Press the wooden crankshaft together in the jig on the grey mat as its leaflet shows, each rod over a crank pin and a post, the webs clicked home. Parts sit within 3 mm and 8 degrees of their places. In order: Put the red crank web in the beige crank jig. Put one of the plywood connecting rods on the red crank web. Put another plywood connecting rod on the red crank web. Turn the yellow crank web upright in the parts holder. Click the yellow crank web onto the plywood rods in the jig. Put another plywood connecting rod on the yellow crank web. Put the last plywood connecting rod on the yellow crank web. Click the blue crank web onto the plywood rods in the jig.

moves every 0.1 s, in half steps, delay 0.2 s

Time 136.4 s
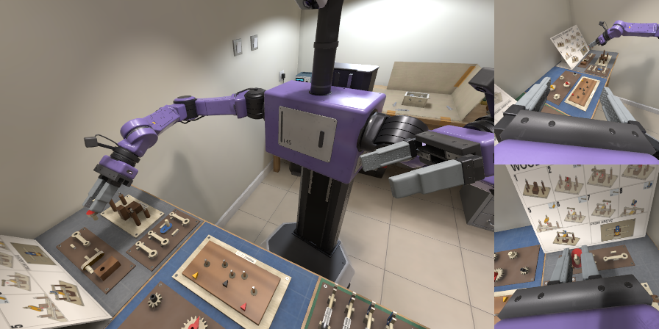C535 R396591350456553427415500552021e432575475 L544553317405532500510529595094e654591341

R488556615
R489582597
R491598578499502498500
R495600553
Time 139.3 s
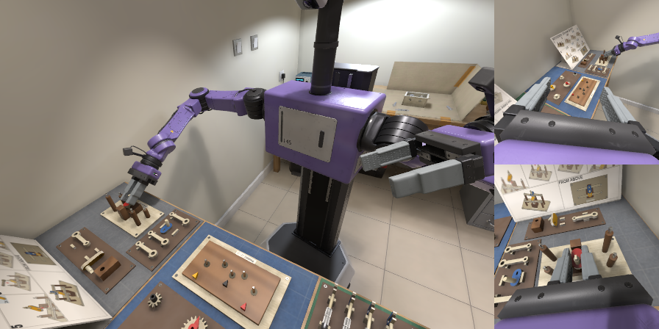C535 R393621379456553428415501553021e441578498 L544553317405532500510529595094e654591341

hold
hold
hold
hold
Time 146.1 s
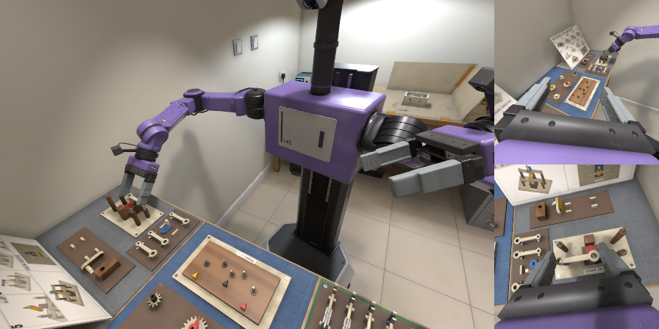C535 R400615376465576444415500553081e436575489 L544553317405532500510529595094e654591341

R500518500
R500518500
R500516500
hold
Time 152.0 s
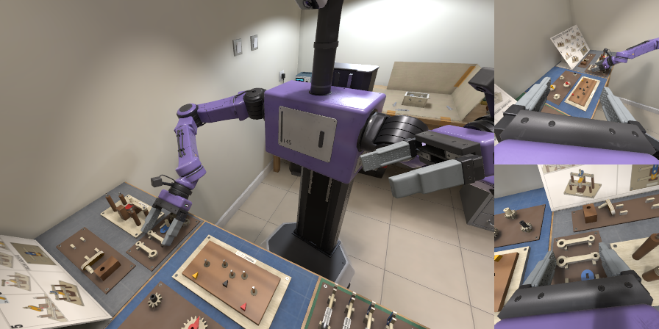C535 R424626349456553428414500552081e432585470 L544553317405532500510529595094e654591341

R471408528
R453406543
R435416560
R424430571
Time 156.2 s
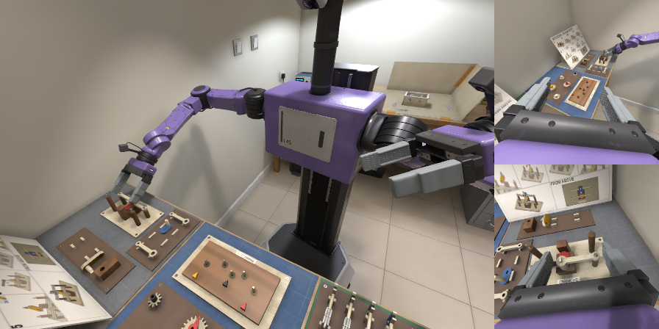C535 R387619384456553428415500552093e442576501 L544553317405532500510529595094e654591341

R503424453518500501460e472498451 Le500498500
R506432414529502502460
R507456387538504501460
R507480370545506502472
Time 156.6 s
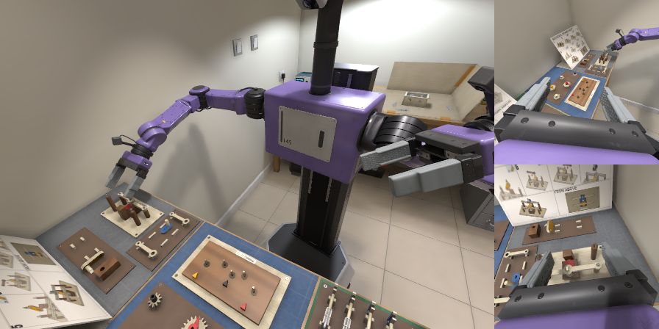C535 R387608378455559432415496552060e439575495 L544553317405532500510530595094e654591341

R508498365547506503500
R509514364547508503500
R510524366545510504500
R510538371544512505500
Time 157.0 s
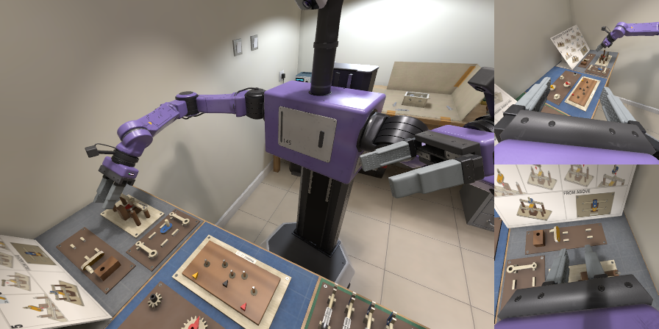C535 R388607357454573450416482552032e431572466 L544553317405532500510529595094e654591341

R509550382542512505500
R508556409533508505500
R504554439522506505500
R502538471
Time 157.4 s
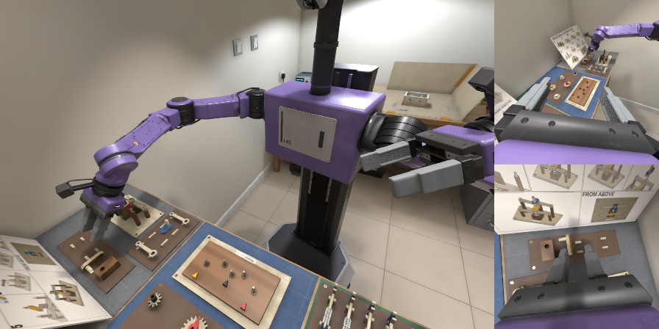C535 R390614337451582472420469551032e436569435 L544553316405532500510529595094e654591341

hold
hold
hold
hold
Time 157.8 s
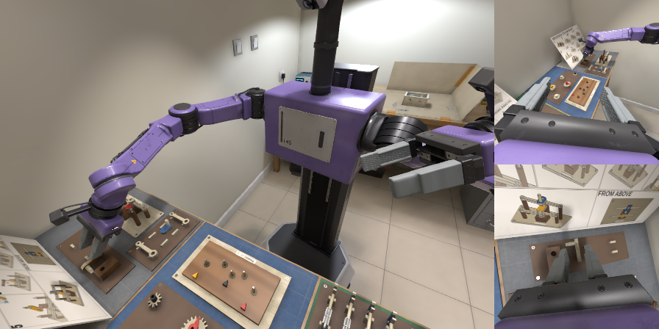C535 R390619334449583476421465550032e440571428 L544553317405532500510529595094e654591341

R502492505490496507500
R506484513480494513500
R512486521470490520500e460518592
R516492526464488523500
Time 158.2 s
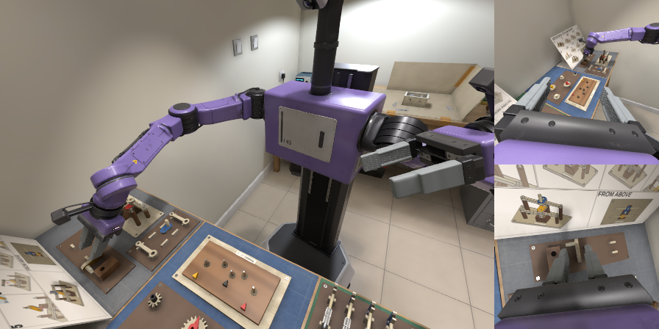C535 R390618334447580472421465550032e438571431 L544553316405532500510529595094e654591341

R515506524467490519500
R512510517474492516500
R509510509484494509500
hold
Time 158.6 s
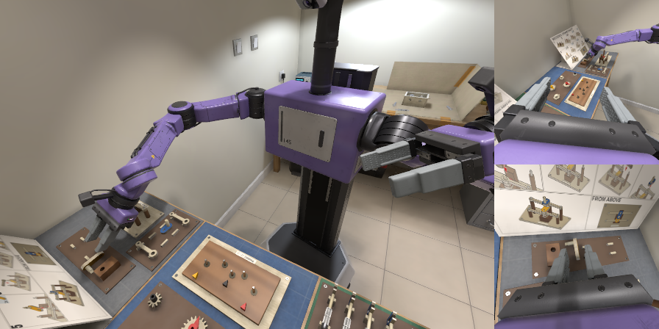C535 R393617338440567456422465553032e433575446 L544553317405532500510529595094e654591341

hold
hold
hold
R495494494510504493500
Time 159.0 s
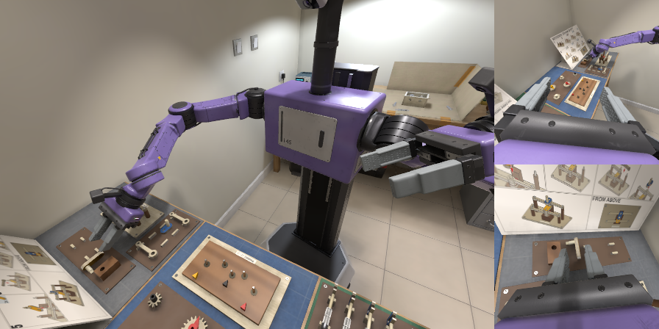C535 R393618338440564453422465552032e432576448 L544553317405532500510529595094e654591341

R489488485520508487500
R486488478530510480500
R487498475536512477500
R488508479532510479500
R493512484526508484500
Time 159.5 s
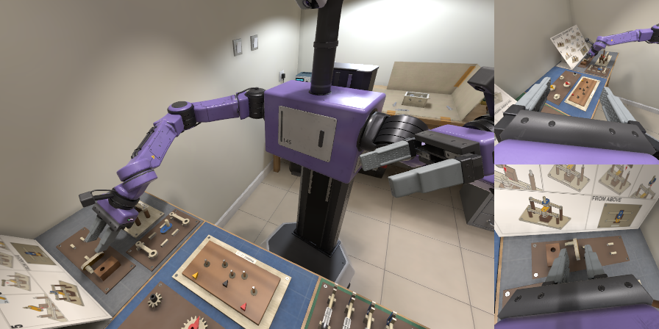C535 R391617336443573463422465552032e435572438 L544553317405532500510529595094e654591341

R496510491516504491500
hold
hold
R500500500
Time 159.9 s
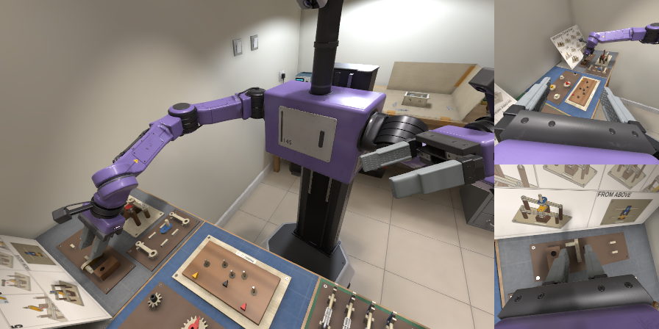C535 R390619334449582476421465550032e440571428 L544553316405532500510529595094e654591341

hold
hold
R494516505490498507500
R491528509479494512500
R487540510477494512500
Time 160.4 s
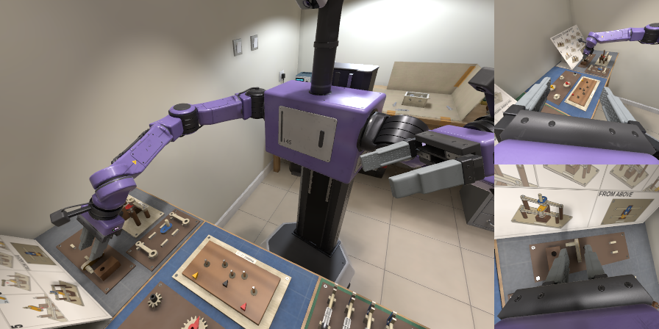C535 R390619333448582476421465550032e439571428 L544553316405532500510529595094e654591341

R487538510481494511500
R490532507
R494524505
R495514504498500501500
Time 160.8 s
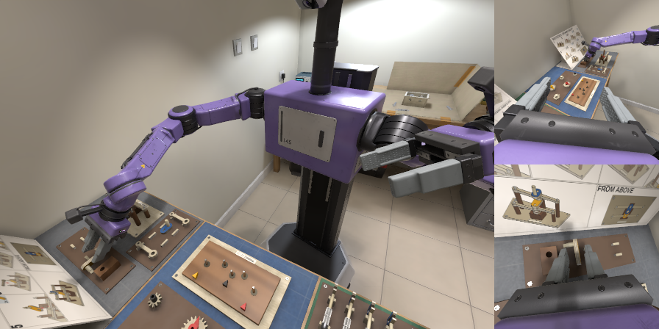C535 R388625335444575465422465551032e436576436 L544553317405532500510529595094e654591341

hold
hold
R500500500500500500468
hold
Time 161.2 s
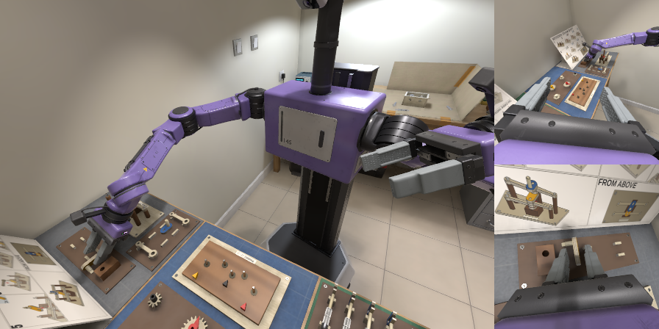C535 R387627336444575465422465552032e436577437 L544553317405532500510529595094e654591341

hold
hold
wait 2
R500492500
R500482500497500499500
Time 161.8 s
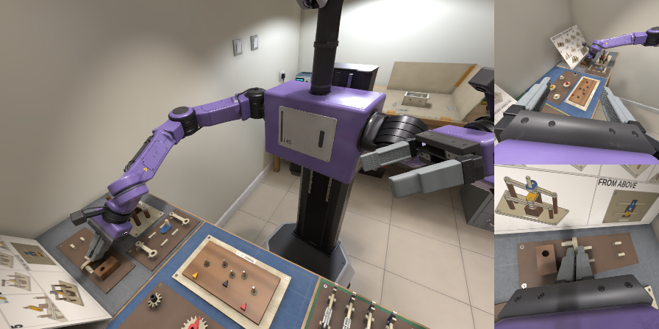C535 R387627336444575465422465552007e436577437 L544553317405532500510529595094e654591341

R500474500493498490500
R503472501486498478500
R503478503481498467500
R503486503476498460500
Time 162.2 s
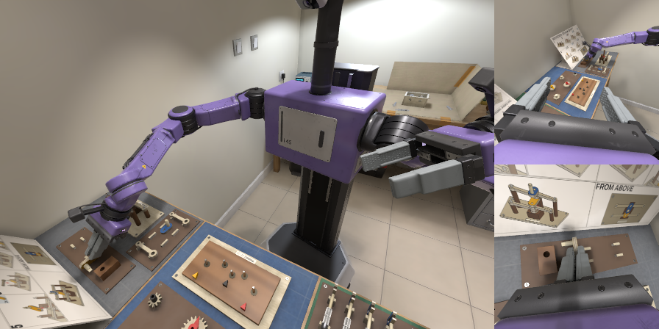C535 R387624335447576462420470552007e435576438 L544553317405532500510529595094e654591341

R503494503475498459500
R503496503474496457500
R505498502474496457500
R505498502474496457500
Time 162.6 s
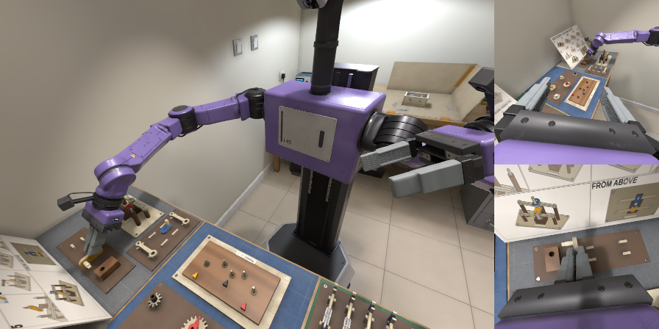C535 R388622336465580451416496554007e434578442 L544553317405532500510529595094e654591341

R505500502474496457500
R505500502474496457500
R503502503474496457500
R503504503476498456500
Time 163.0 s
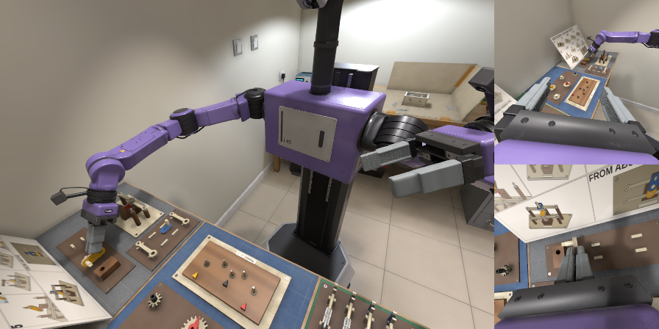C535 R389622336486578439417524550007e433582445 L544553317405532500510529595094e654591341

R503508503476498456500
R505510502476496456500
R504518505478496461500
R503522503482498469500
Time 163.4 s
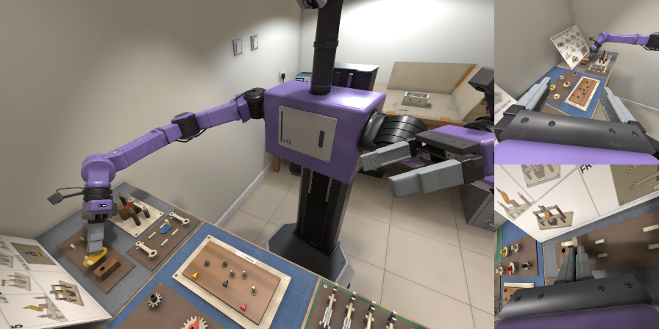C535 R390623337505570429426550544007e434586445 L544553317405532500510529595094e654591341

R503526501489498481500
R501526502
R501518502498500496500
hold
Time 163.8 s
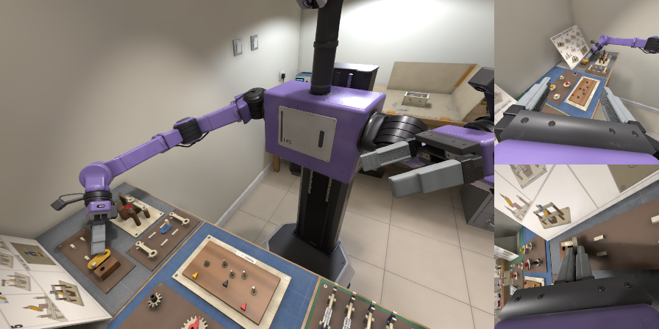C535 R390627337516563424433564538007e435590443 L544553317405532500510529595094e654591341

R500502500
hold
hold
hold
R500502500500500500510
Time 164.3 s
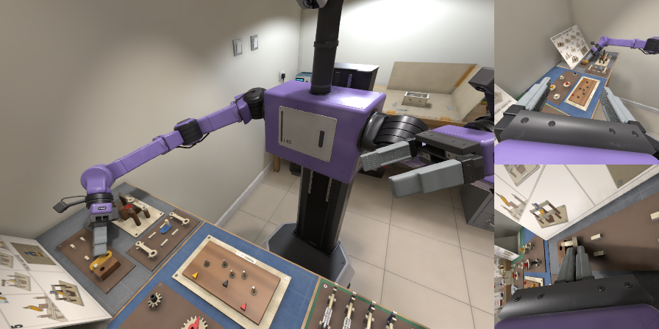C535 R390628337516562423434564538007e435591443 L544553317405532500510529595094e654591341

R500502500500500500507
hold
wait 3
R498496501
R495490502
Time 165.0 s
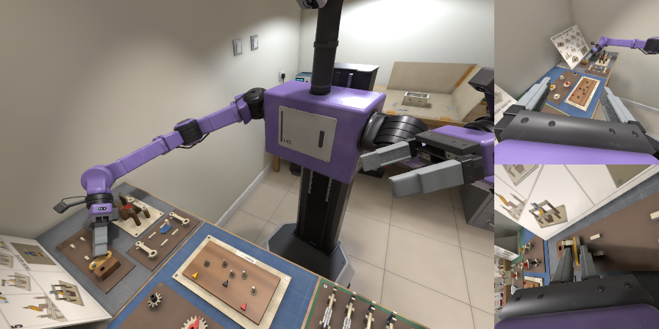C535 R390628337516562423434564538014e436591443 L544553317405532500510529595094e654591341

R491488504
R489486505
R490482507502500504500
R488476508504500509500
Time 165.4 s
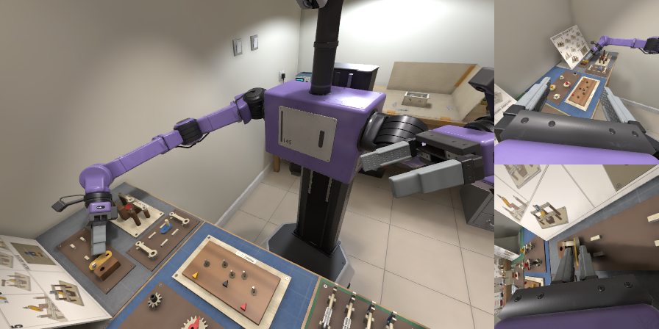C535 R389627338516562423434564538014e435590443 L544553317405532500510529595094e654591341

R490474507508500518518
R495480504512502527500
R502486504514504537500e489490534
R510492502514504542500
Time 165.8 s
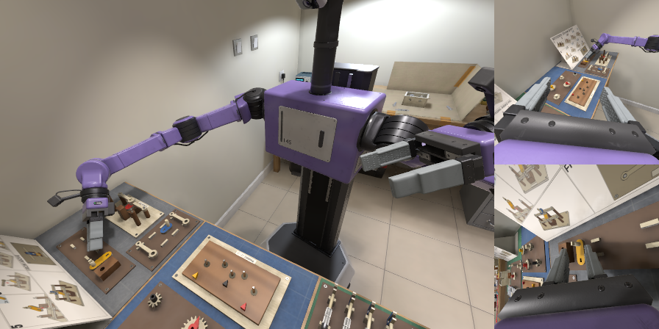C535 R387623338511566426429557540032e434587445 L544553317405532500510529595094e654591341

R512494501511502545500
R511494500511502545500
R511496500511502545500
R511494500513502544500
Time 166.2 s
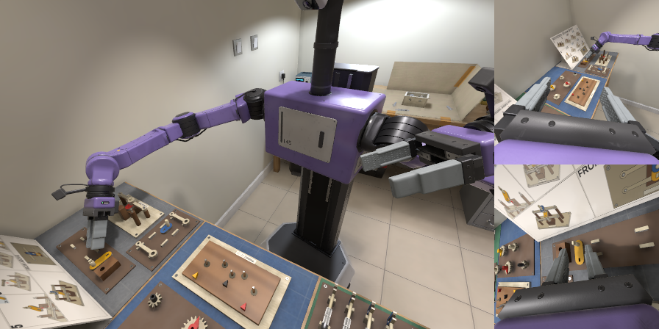C535 R389622339492572431418535545032e433586451 L544553317405532500510529595094e654591341

R513494499513500544500
R513494499511500543500
R511494500509500535500
R507496501506500524500
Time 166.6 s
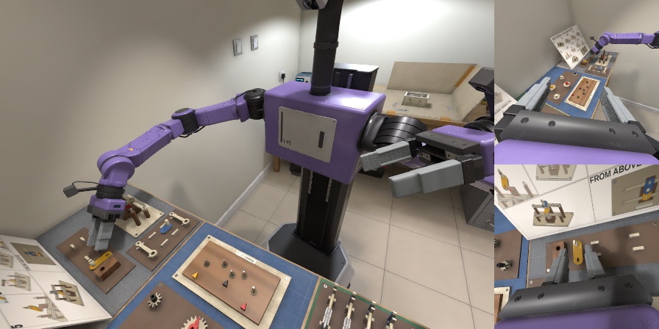C535 R391621339474572436413510548032e432583453 L544553317405532500510529595094e654591341

R503498501
R500500500
hold
hold
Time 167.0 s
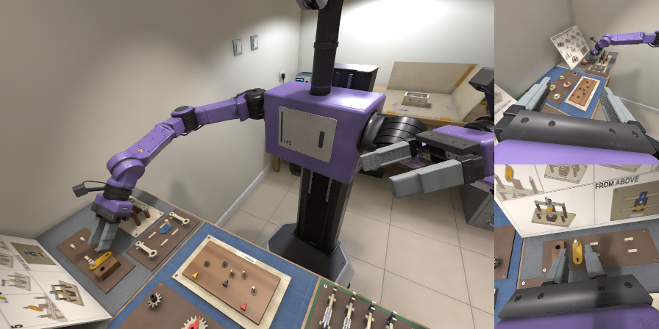C535 R391621339466571438412500548032e432582454 L544553317405532500510529595094e654591341

hold
R501514497505508496496
R500528496510516493500
R499536494512518492500
R499534492509514496500
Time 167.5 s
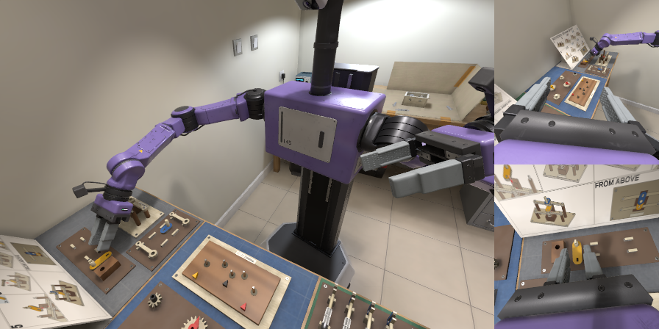C535 R392622338466573441414500551028e432582452 L544553317405532500510529595094e654591341

R498532495
R498530495
R497524497
R498518496
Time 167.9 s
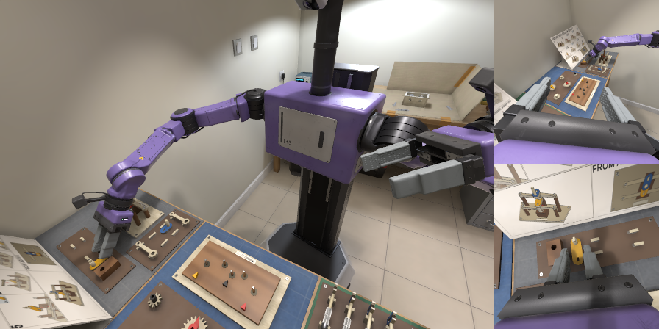C535 R391628337463576446417500556028e433583448 L544553317405532500510529595094e654591341

R498510496
R499506498
hold
R500500500500500500472
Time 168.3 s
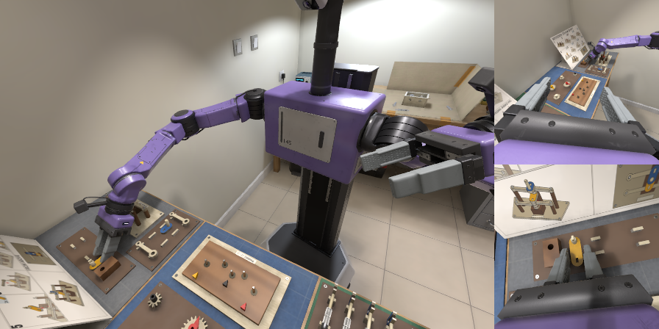C535 R391630337463576446417500556028e433584447 L544553317405532500510529595094e654591341

hold
hold
hold
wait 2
R500488500
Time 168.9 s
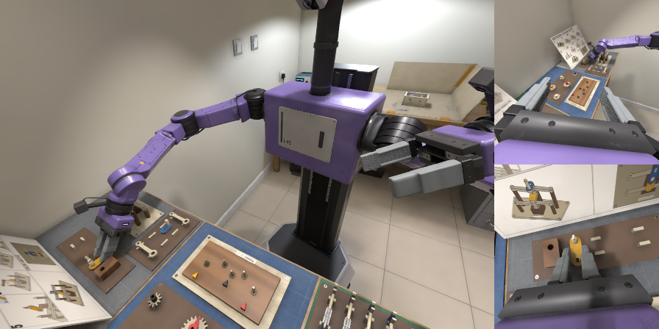C535 R391630337463576446417500556021e433584447 L544553317405532500510529595094e654591341

R500474504
R501446517
R503426536500498500500
R503418566500496500500e488474571
R505424594500494500500
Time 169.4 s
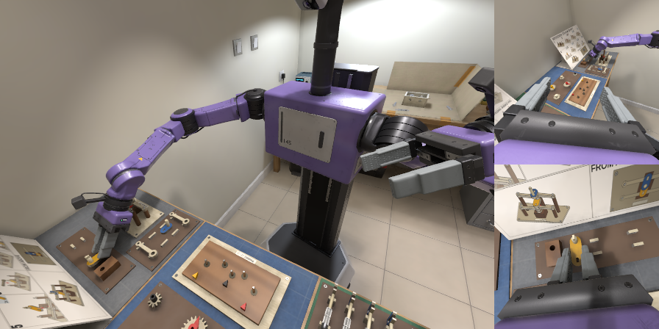C535 R391624339463575446417500556021e432581450 L544553316405532500510529595094e654591341

R504440617499492498500
R505454629499492498500
R508470635502492499500
R508482635502492499500
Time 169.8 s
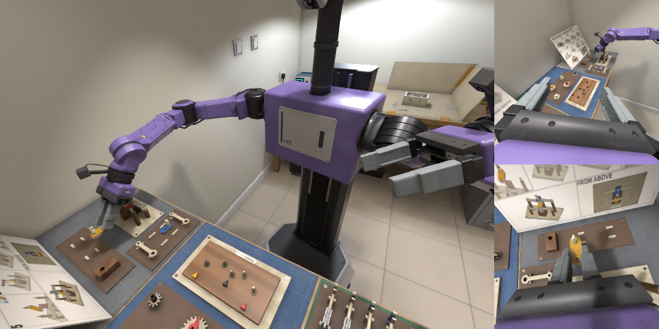C535 R392613355465575444415500553021e431577467 L544553317405532500510529595094e654591341

R508496621502492499500
R505508601
R504518564
R502524534
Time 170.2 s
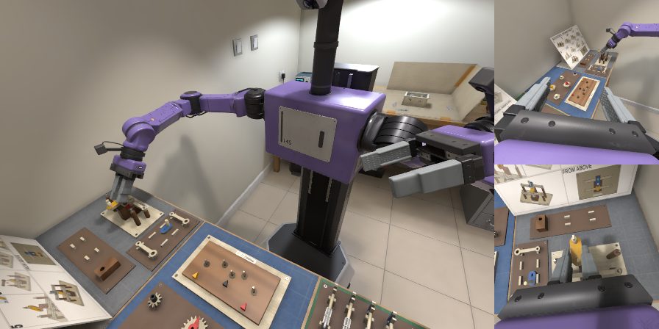C535 R393611375467575443413500549021e435576487 L544553317405532500510529595094e654591341

R500520511
hold
hold
R501502502500498500500
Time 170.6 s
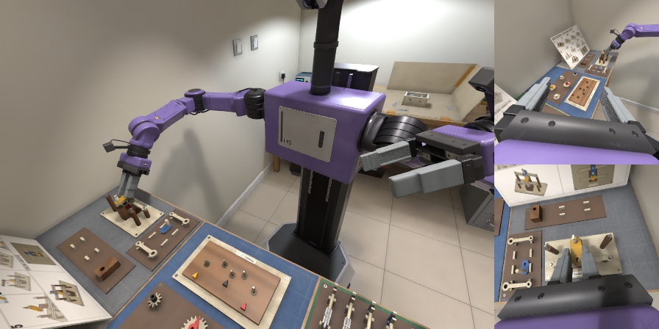C535 R393614379468575443413500549021e437576491 L544553316405532500510529595094e654591341

hold
hold
hold
hold
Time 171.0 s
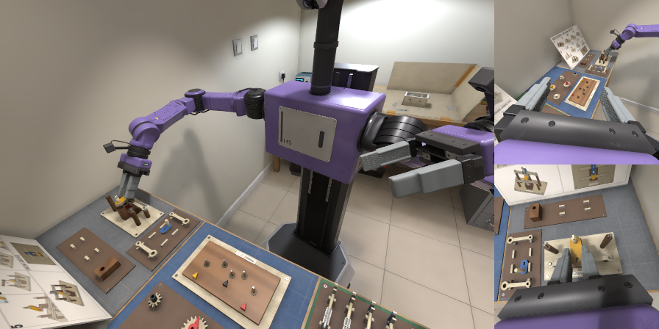C535 R393614380468575443412500548021e437576491 L544553317405532500510529595094e654591341

R500504500
R500508500
R500512500
R500512500
R500512500
hold
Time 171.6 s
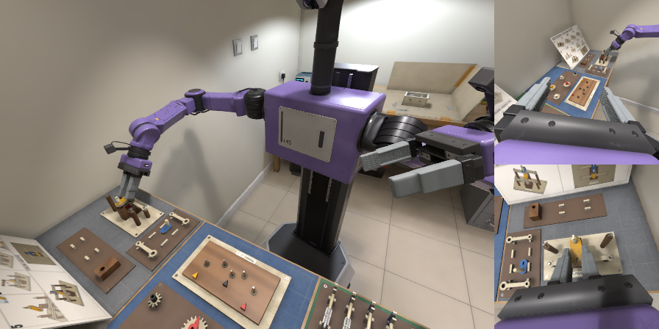C535 R393615380468575443412500548021e437576491 L544553317405532500510529595094e654591341

hold
R500502500
hold
hold
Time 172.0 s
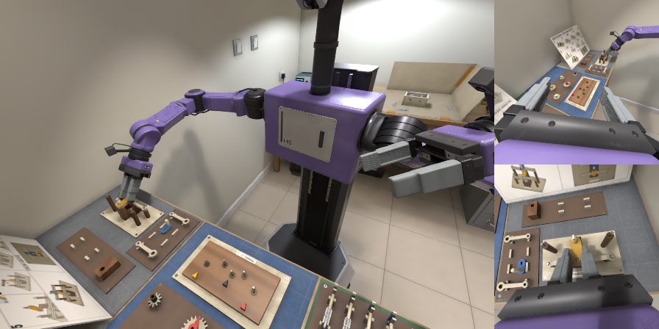C535 R393617380468575443412500548021e437576491 L544553317405532500510529595094e654591341

R500506500
R500510500
R500514500
R500520500
R498526501
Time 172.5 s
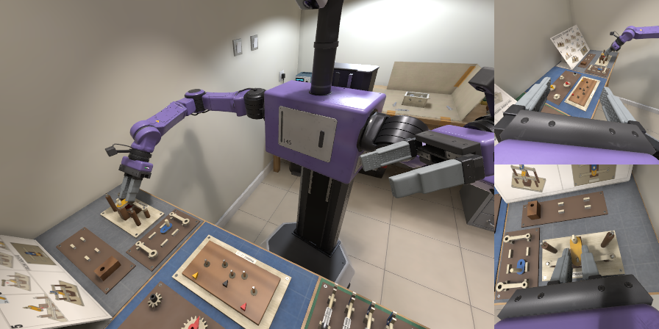C535 R393617380468575442412500548021e437576491 L544553317405532500510529595094e654591341

R498530501
R498530501
hold
hold
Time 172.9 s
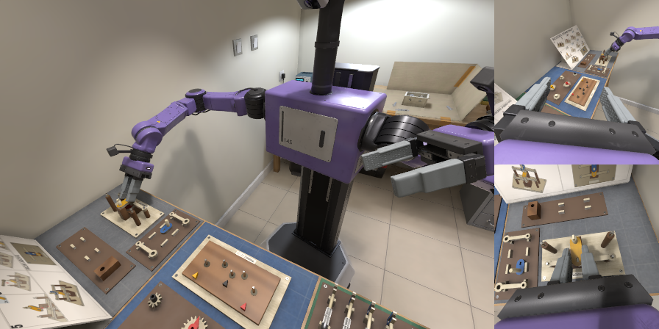C535 R393617380467574441412499548021e437576492 L545553317405532500510530595094e654591341

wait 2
R498516501
R498504501
R498498501
R498494501
hold
